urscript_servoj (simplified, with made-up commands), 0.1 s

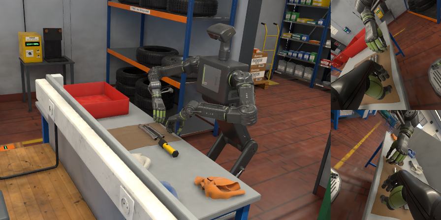R joints 56 50 -72 116 77 -52 -17, 398 -83 887, 5 5 -100, 23 97 6, 17, tips 14 30 123, 23 63 126, 3 62 125, -13 63 121, -28 65 109. L joints 66 52 -83 114 85 -46 -20, 402 94 885, 0 -6 -100, -24 97 -6, 20, tips 15 -29 124, 21 -64 125, 4 -64 125, -13 -64 121, -28 -66 110. Torso joints 432. Base. Camera 1420 1486 1670, -52 -78 -36, -84 53 8
right: servoj([0.9859, 0.8708, -1.2503, 2.0327, 1.3432, -0.9128, -0.3036])
right: rq_move(209)
right: set_thumb([0.014, 0.030, 0.123])
right: set_index([0.023, 0.063, 0.126])
right: set_middle([0.003, 0.062, 0.125])
right: set_ring([-0.013, 0.063, 0.121])
right: set_little([-0.028, 0.065, 0.109])
left: servoj([1.1462, 0.9104, -1.4414, 1.9876, 1.4859, -0.8085, -0.3524])
left: rq_move(202)
left: set_thumb([0.015, -0.029, 0.124])
left: set_index([0.021, -0.064, 0.125])
left: set_middle([0.004, -0.064, 0.125])
left: set_ring([-0.013, -0.064, 0.121])
left: set_little([-0.028, -0.066, 0.110])
set_torso([0.432])
set_base([0.000, 0.000, 0.0000])

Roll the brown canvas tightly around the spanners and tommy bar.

right: servoj([0.9299, 0.9033, -1.2316, 2.0977, 1.1742, -0.8526, -0.0850])
right: rq_move(177)
right: set_thumb([0.014, 0.022, 0.123])
right: set_index([0.022, 0.072, 0.126])
right: set_middle([0.003, 0.071, 0.125])
right: set_ring([-0.013, 0.072, 0.121])
right: set_little([-0.028, 0.074, 0.109])
left: servoj([1.1085, 0.9428, -1.4381, 2.0595, 1.2938, -0.7421, -0.0962])
left: rq_move(175)
left: set_thumb([0.015, -0.022, 0.124])
left: set_index([0.021, -0.071, 0.125])
left: set_middle([0.004, -0.071, 0.125])
left: set_ring([-0.013, -0.071, 0.121])
left: set_little([-0.028, -0.074, 0.110])
set_base([0.000, 0.000, -0.0001])
